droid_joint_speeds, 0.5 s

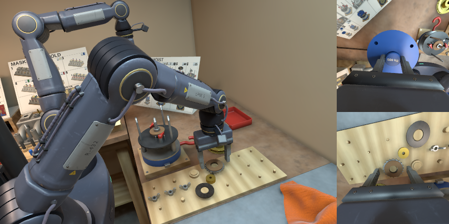R joints -16 50 3 82 -25 57 128, 531 -65 46, 0 0 -100, -100 8 0, 78. L joints -5 0 -10 87 -20 92 -5, 372 346 313, 0 0 -100, 0 -100 0, 43. Torso joints 459. Base. Camera 300 -563 525, 19 87 -45, 95 -28 -16

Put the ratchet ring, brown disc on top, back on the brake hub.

[0.00, 0.04, -0.01, 0.01, -0.01, -0.05, 0.01, 0.65, 0.00, 0.00, 0.00, 0.00, 0.00, 0.00, 0.00, 0.70, 0.000, 0.000, 0.000, 0.000]
